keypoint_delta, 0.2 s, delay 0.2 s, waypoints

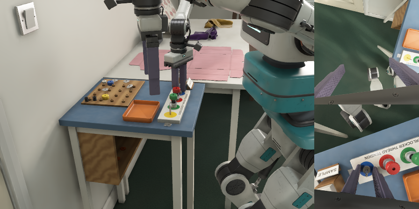R 68 531 1184, 0 100 0, -66 0 -75, 34. L -27 303 754, 0 100 0, -12 0 99, 128. Base. Camera 561, -2 45 89, 100 4 0

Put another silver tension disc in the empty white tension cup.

R500490500 L500500500 B500500500
